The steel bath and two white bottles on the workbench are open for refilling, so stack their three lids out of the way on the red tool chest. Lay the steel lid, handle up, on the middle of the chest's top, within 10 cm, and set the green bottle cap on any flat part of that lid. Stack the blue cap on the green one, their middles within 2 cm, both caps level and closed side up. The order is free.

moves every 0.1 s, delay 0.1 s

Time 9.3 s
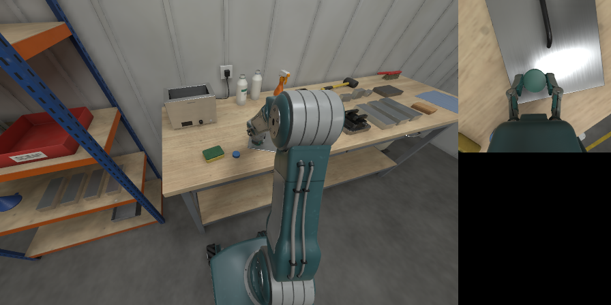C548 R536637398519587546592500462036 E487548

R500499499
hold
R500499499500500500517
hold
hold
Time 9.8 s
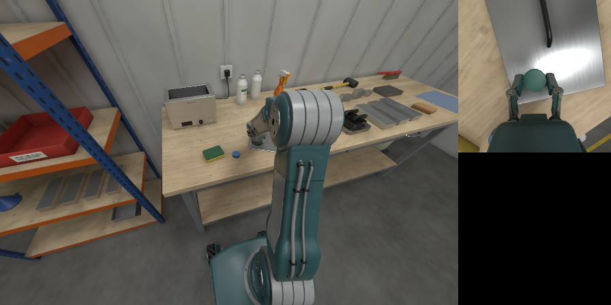C548 R536637398519587546592501462045 E487548

hold
R501496500
R500485499
R497473497499501500507
R485473486
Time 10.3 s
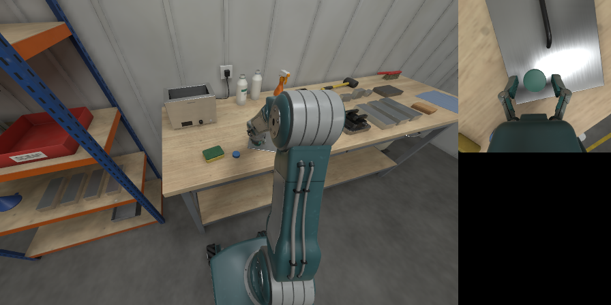C548 R536633398519587546592500461053 E487548

R471480475499501501500
R462488468499501501500
R459495466
R458499465498501500500
R459500466
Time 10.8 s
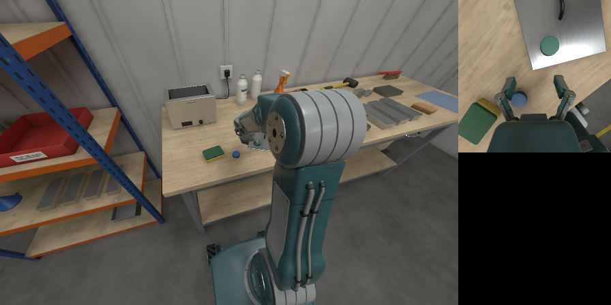C548 R518626384519587545592500460060 E487548

R467499472499501501500
R477499479
R488499489
hold
hold
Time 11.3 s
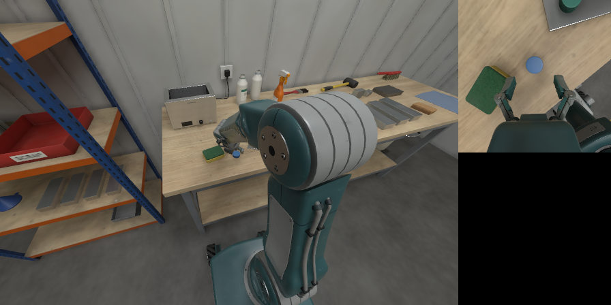C548 R504626374519588543591500459060 E487548

hold
hold
R503508503499500500500
R505517507
R506521509
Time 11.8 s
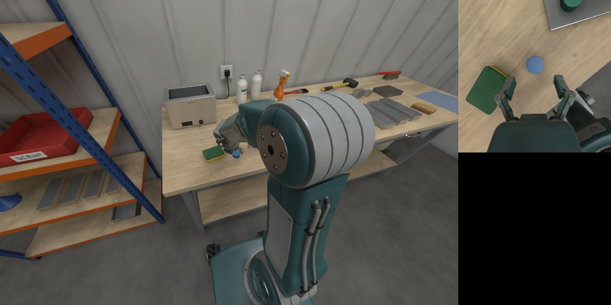C548 R505629375519589542591500459060 E487548

R505520509
R505516507
R504511505
R502505502
R501500500
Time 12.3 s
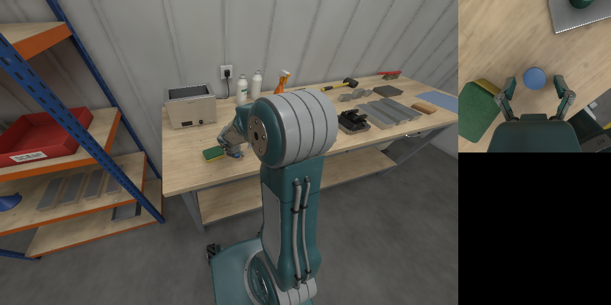C548 R507638379519589542591500459060 E487548

hold
R501498499500500500460
R501498499500500500460
R501498500500500500460
R501498500500500500460
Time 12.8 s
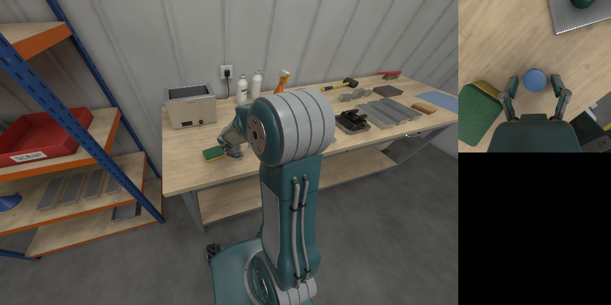C548 R507638379519589542591500459038 E487548

R501499499500500500490
R501499499500500500490
R501499499500500500490
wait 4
R501488499
R502476499
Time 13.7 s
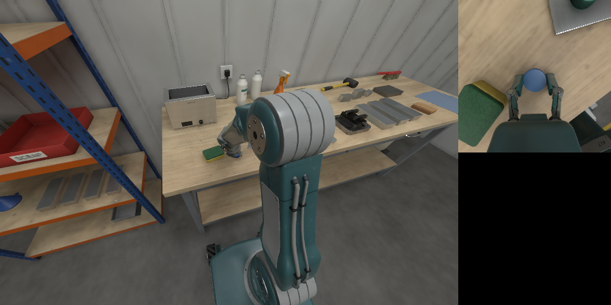C548 R507637379519589542591500459037 E487548

R508467503500502500500
R517467509500505500500
R528479515500506500500
R538493520500506500500
R541501522500505500500
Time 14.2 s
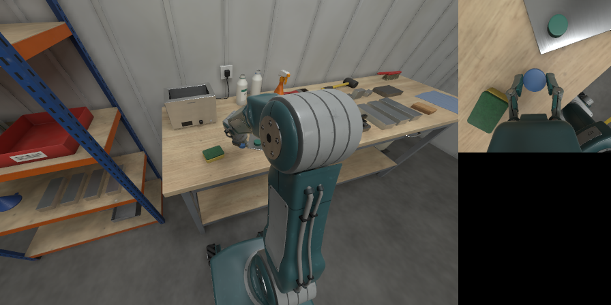C548 R521625387523589540587500451037 E487548

R538503521500505500500
R530502516501504500500
R522501511501503500500
R512499505
hold
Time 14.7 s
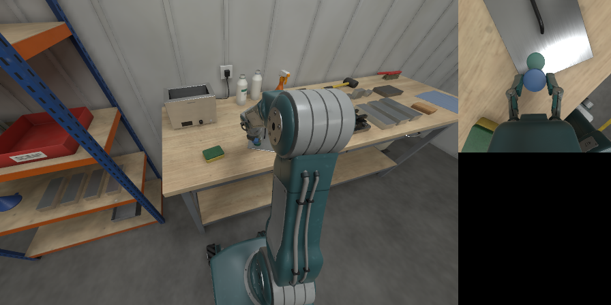C548 R532627393525589539584500446037 E487548

hold
hold
R504502506
R508506511
R509509512500501499500
R507510509501501499500
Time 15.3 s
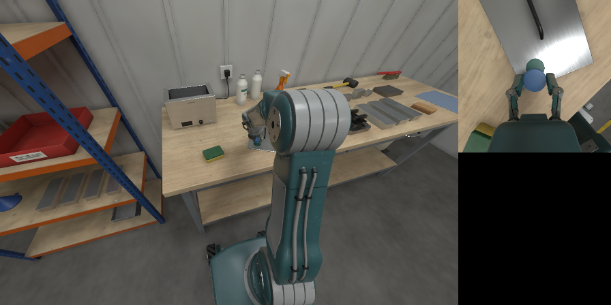C548 R535629397525589539584499446037 E487548

R504509505
R502506501
hold
hold
hold
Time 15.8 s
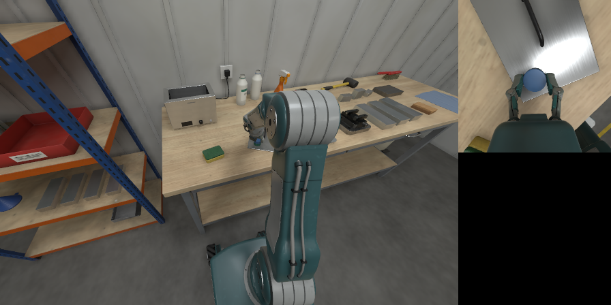C548 R536633399526588539584500446037 E487548

R501499499500500500516
hold
hold
hold
hold
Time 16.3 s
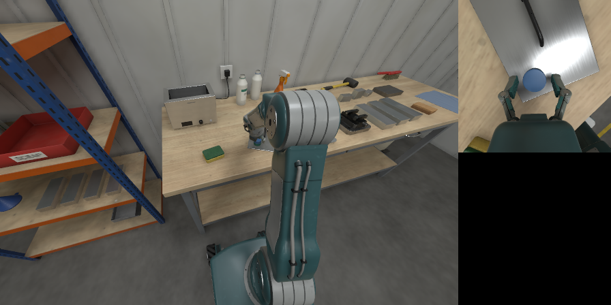C548 R536633398526588539584500446053 E487548

hold
R500492499500498499500
R500479499499495497500
R503472504498492495475
R509473513497488492500
R515480522497485490500
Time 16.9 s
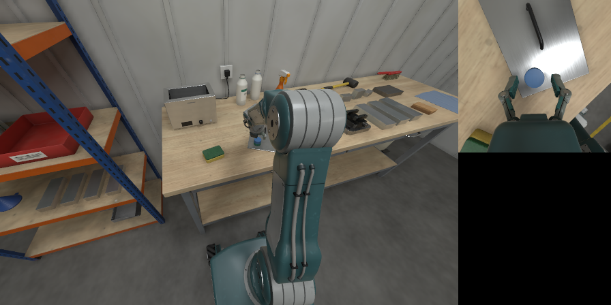C548 R537624400527588540588493454051 E487548

R519490529497485490500
R519497530497486491500
R517499526497487492500
R512498517499491494500
R506498507
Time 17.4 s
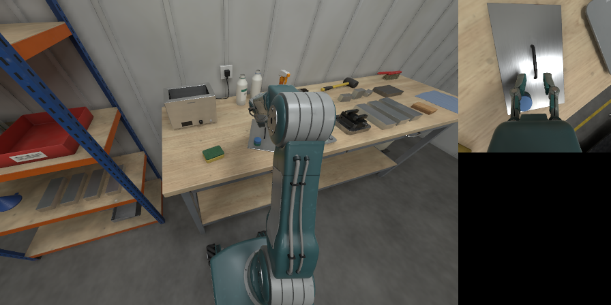C548 R546621414532585542595475479028 E487548

hold
R500499499500500500500
R500499499
hold
R501504499
R502515499
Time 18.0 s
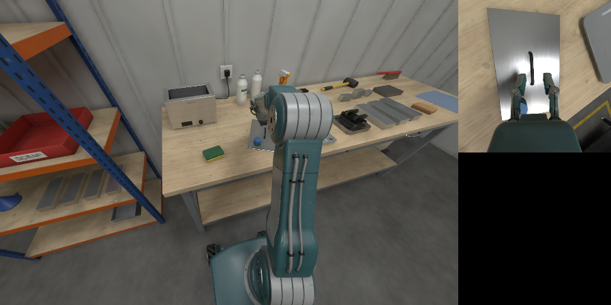C548 R546621416532585543595474480028 E487548

R503523501
R505525504500499500500
R506522506
R506515506
R504508504
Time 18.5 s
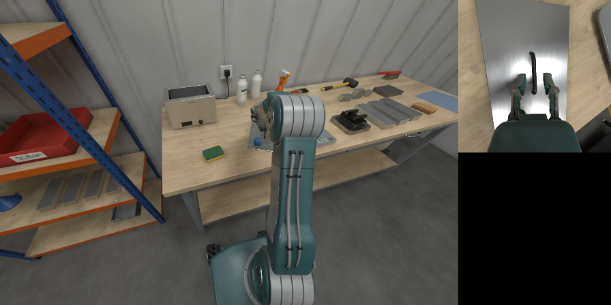C548 R549634418532585542595474481028 E487548

R502502501
hold
hold
R500498499500500500472
hold
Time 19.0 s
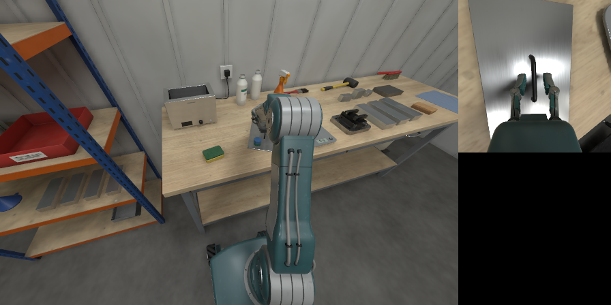C548 R549635419532585543595474481026 E487548

hold
hold
hold
hold
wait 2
R500490499
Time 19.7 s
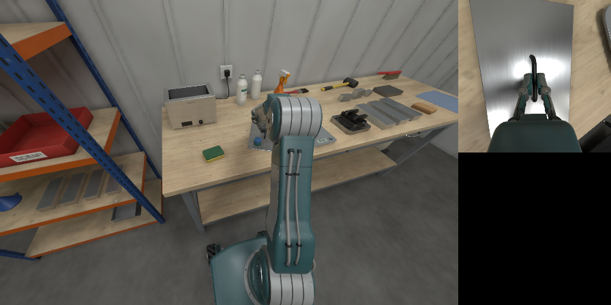C548 R549635419532585543595474481007 E487548

R500481499
R496470496
R490464492
R480462484
R470466476
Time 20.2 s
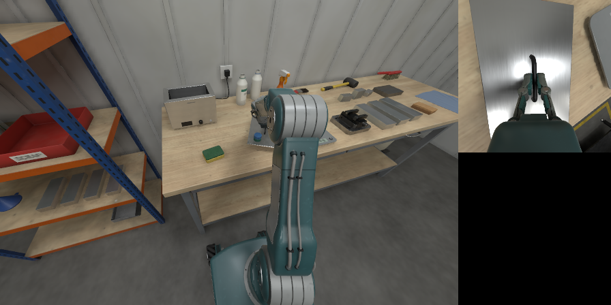C548 R546622416532585543595474481007 E487548

R463472471
R460478469
R458480468
R459480469
R459480469
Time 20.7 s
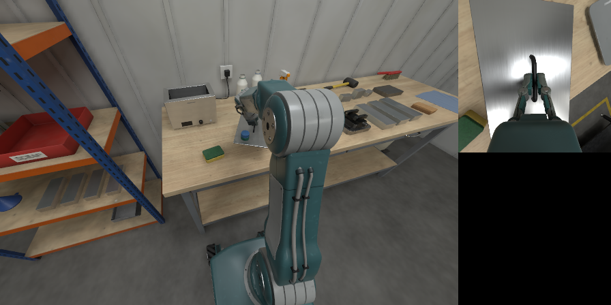C548 R525609401532585543595474481007 E487548

R459481468
R459481468
R459481468
R459481468
R459480468
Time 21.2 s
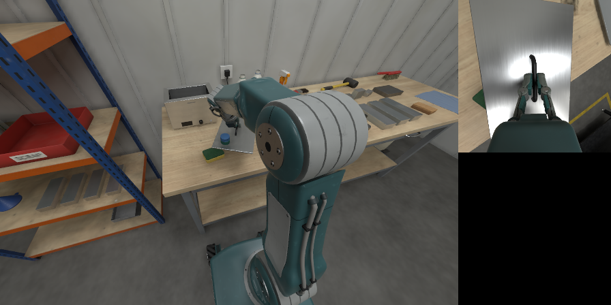C548 R503600384532585543595474481007 E487548

R459480469
R460481469500500500500
R462482471
R466483474
R475487480
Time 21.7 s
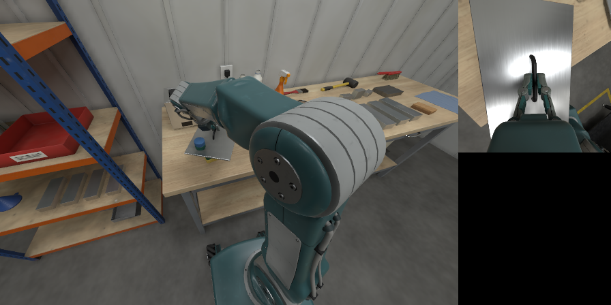C548 R481590368532584543595474481007 E487548

R483491486
R492495493
hold
hold
hold
hold
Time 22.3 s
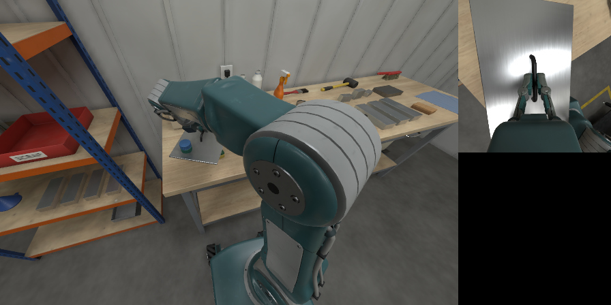C548 R474588364532585543595474481007 E487548

hold
R502498499
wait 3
E506500
E523498
E550496
E580494
E609493
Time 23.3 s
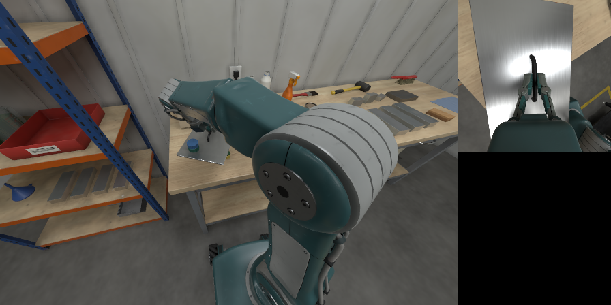C547 R491588365537585539592474469007 E494547

E633491
E651490
E662489
E664489
E659489
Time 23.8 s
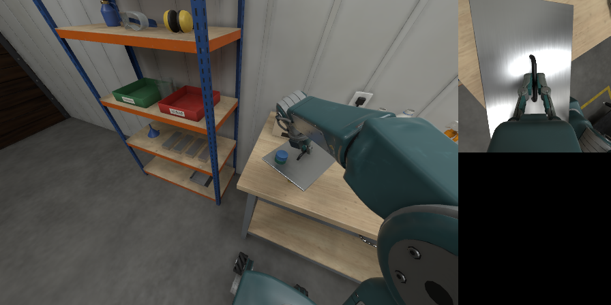C544 R585589332553585503545474415007 E537544

E646490
E626491
E600493
E568495
hold
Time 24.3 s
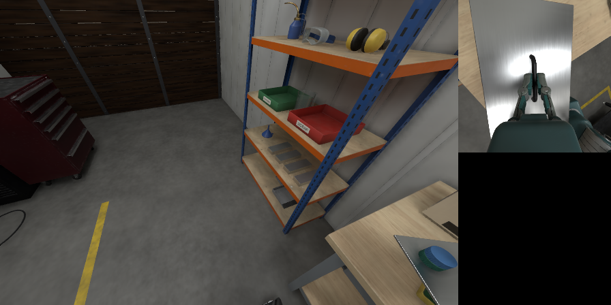C541 R630590249542585467478474406007 E578541

hold
hold
hold
hold
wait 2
B500501500
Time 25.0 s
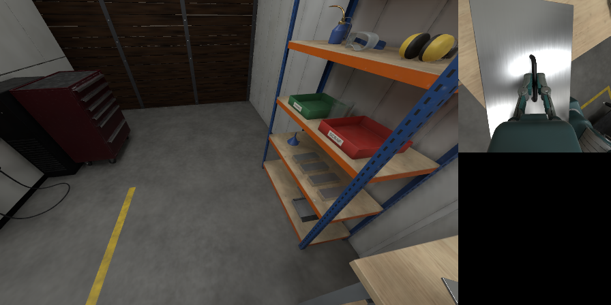C541 R631590237539585464470474408007 E583541

B498505501
B495511502
B492518503
B490525504
B488531505
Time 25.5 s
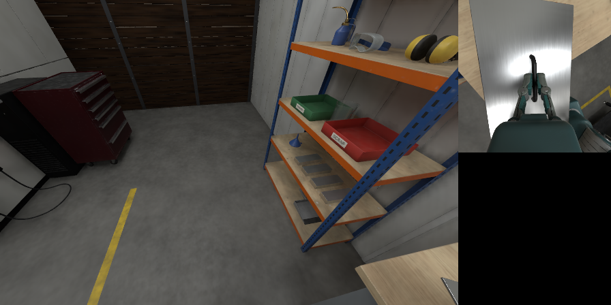C541 R631590237539585464470474408007 E583541

B485536507
B482541508
B481545508
B479550509
B477555510
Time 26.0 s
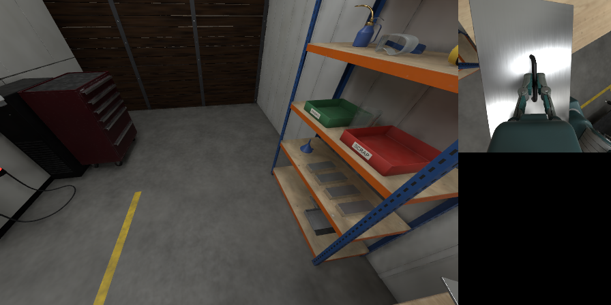C541 R631590237539585464470474408007 E583541

B475558510
R499498501 B474561511
B473563512
B472565512
B472566512
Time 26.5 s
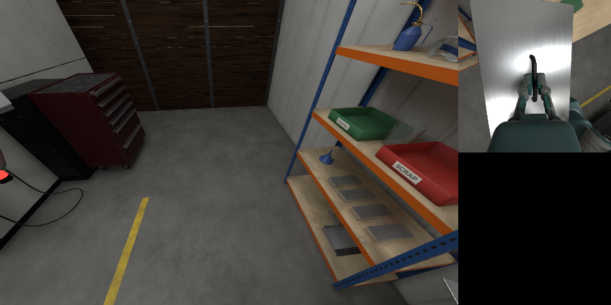C541 R631590237539585464470474408007 E583541

B472567512
B472567512
B473565512
B473564511
B474561511
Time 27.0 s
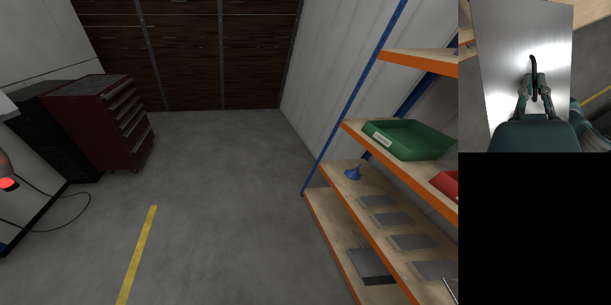C541 R631590237539585463470474408007 E583541

B475559511
B476556510
B478552509
B480547509
B482542508
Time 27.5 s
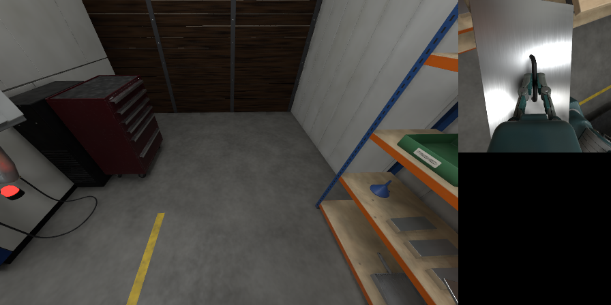C541 R631590236539585463470474408007 E583541

B484537507
B487532506
B490526504
B492520503
B494513502
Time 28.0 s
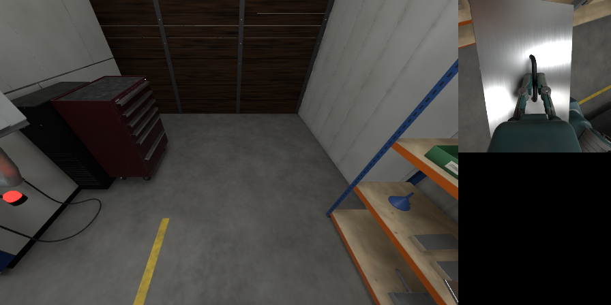C541 R631590236539585464470474408007 E583541

B497506501
B500503502
B502506504
B503513507
B504521511
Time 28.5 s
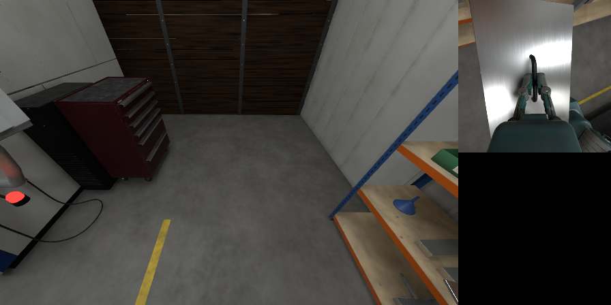C541 R631590237539585464470475408007 E583541

B505527515
B506533518
B507538522
B509543525
B510547528
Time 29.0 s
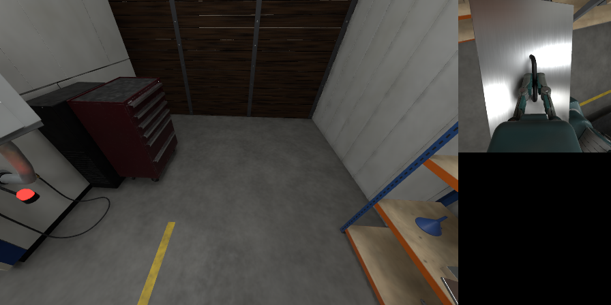C541 R631590237539585464470474408007 E583541

B510552530
B510557533
B511561535
B511564537
B512566539
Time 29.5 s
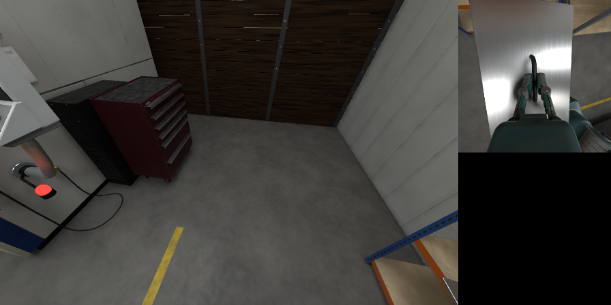C541 R631590237539585464470474408007 E583541

B512569540
B512570540
B512572541
B513572542
B513571541
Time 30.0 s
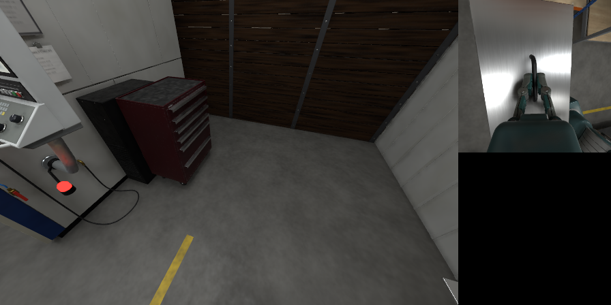C541 R631590237539585464470474408007 E583541

B513570541
B512569541
B512568539
B511565537
B511562536
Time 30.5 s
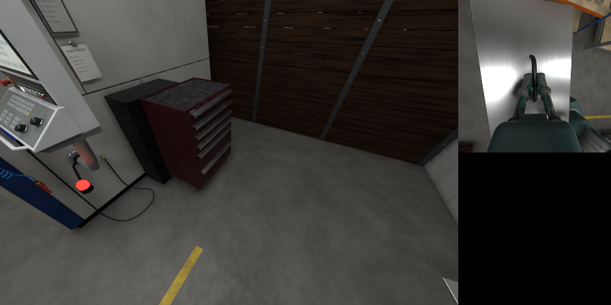C541 R631590237539585463470474408007 E583541

B511558534
B510554531
B509549529
B508544526
B508539523
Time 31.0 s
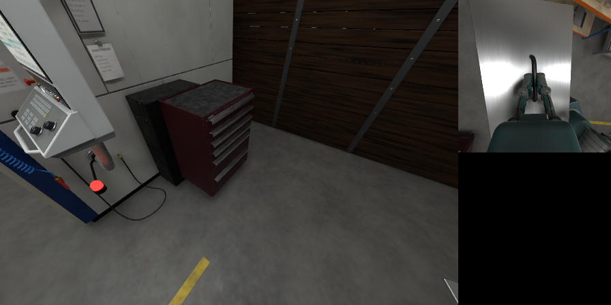C541 R631590236539585463470474408007 E583541

B507534519
B506528516
B504521512
B503514509
B502508505
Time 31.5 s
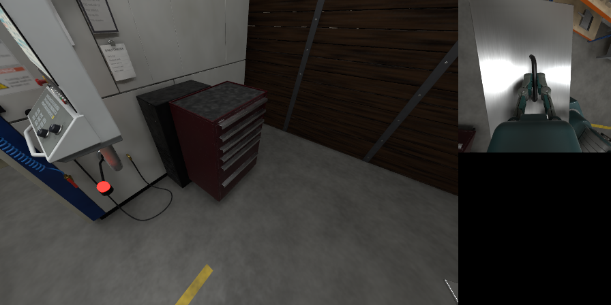C541 R631590236539585463470474408007 E583541

hold
B503503502
B507507506
B511513509
B515518512
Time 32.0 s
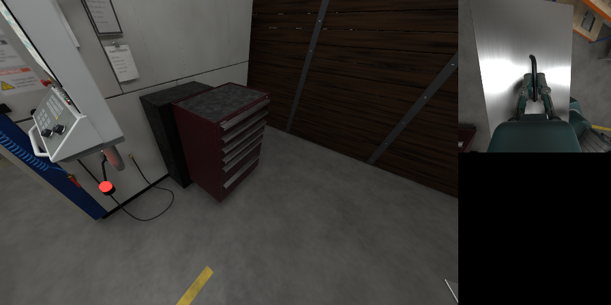C541 R631590237539585464470474408007 E583541

B518522516
B522525519
B526528522
B529532525
B532535528
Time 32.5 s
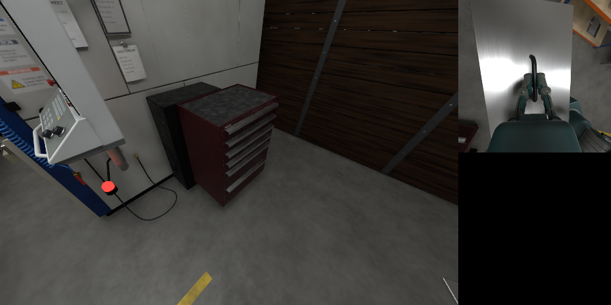C541 R631590237539585464470474408007 E583541

B535539530
B537542532
B539546535
B541548536
B544550538
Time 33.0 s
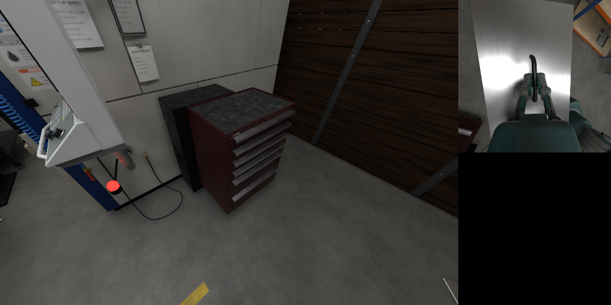C541 R631590237539585464470474408007 E583541

B545552540
B546553541
B547555542
B548556542
B548556542
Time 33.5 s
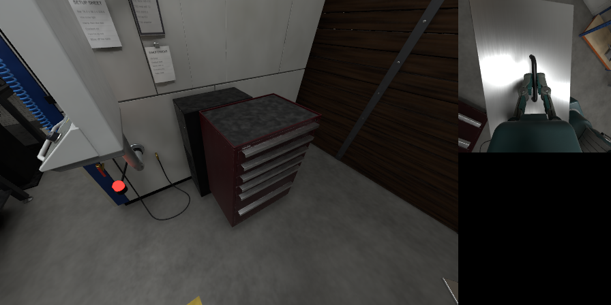C541 R631590237539585464470474408007 E583541

B548556542
B548555542
B547555542
B546554541
B545552540
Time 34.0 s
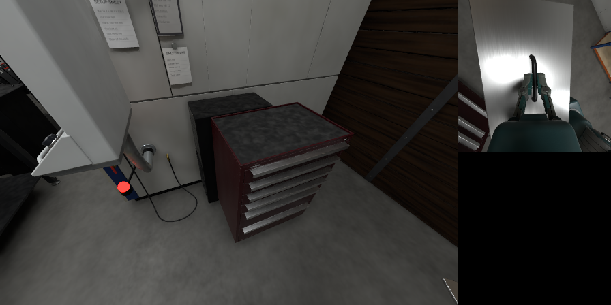C541 R631590237539585464470474408007 E583541

B544550538
B542548537
B540547535
B538544533
B535540531
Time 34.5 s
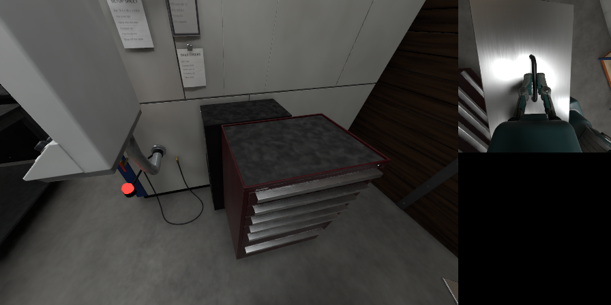C541 R631590237539585463470474408007 E583541

B532536528
B529533526
B527530523
B524526520
B520521517
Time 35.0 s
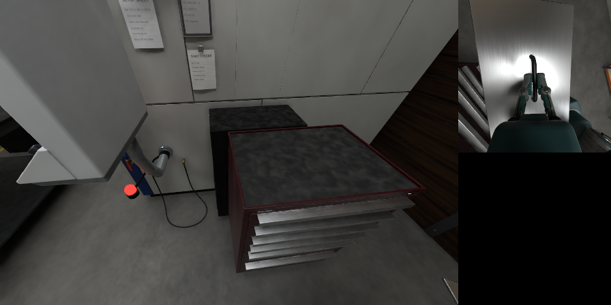C541 R631590236539585463470474408007 E583541

B515517513
B511513510
B508509507
hold
hold
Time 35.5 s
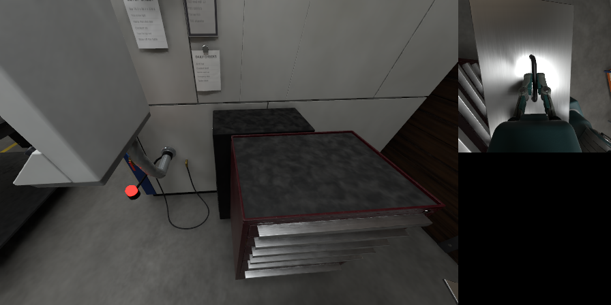C541 R631590236539585463470474408007 E583541

hold
hold
hold
R498498501
R496498508500498500500
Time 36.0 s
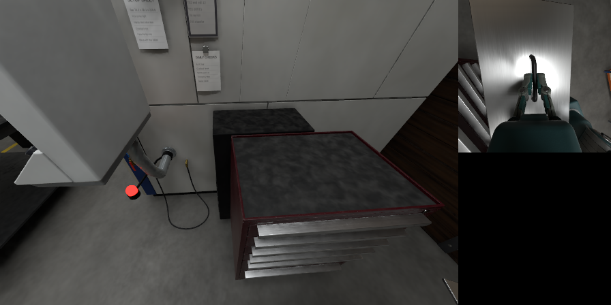C541 R631590237539585464470474408007 E583541

R493499518500495500500
R489499529500492500500
R486499537500490500500
R484500544501488500500
R483500549501487500500
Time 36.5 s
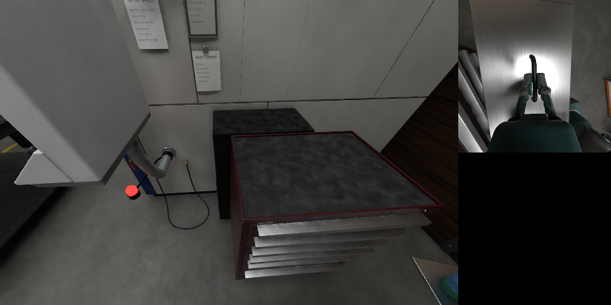C541 R625591257545585471487474404007 E583541

R482500551500487500500
R482500551500486500500
R482500550501486500500
R482500550501486500500
R482500550500487500500
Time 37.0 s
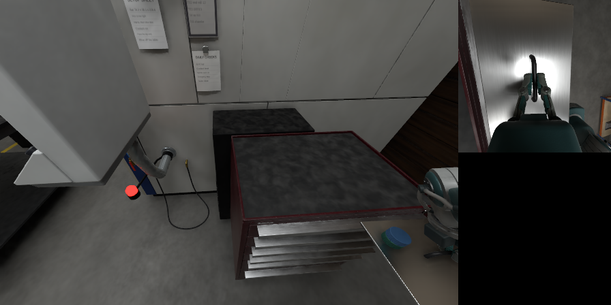C541 R617592283550584482510474404007 E583541

R482500550500487500500
R482500551501486500500
R482500551501486500500
R482500551501486500500
R482500550500486500500
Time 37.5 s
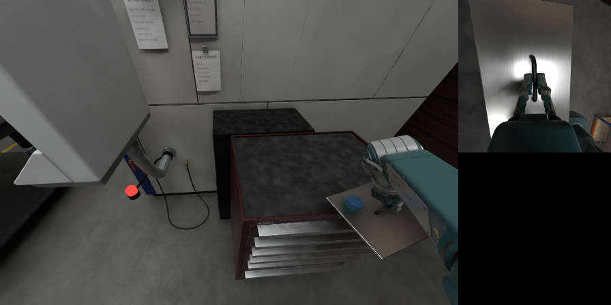C541 R607593314553584497536474410007 E583541

R482499550500486500500
R482499551501487500500
R482500550501487500500
R482500550501486500500
R482500551501486500500
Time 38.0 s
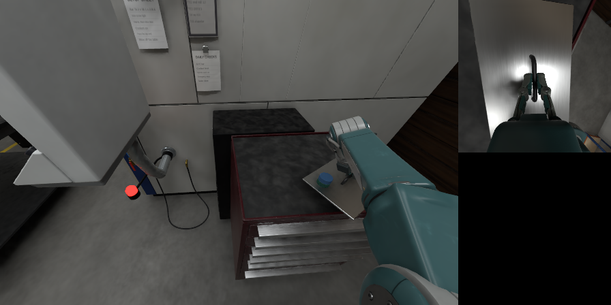C541 R597594342552585510557474422007 E583541

R483500549500487500500
R486502540500492500500
R490503531501497500500
R491503527501499500500
R491508523
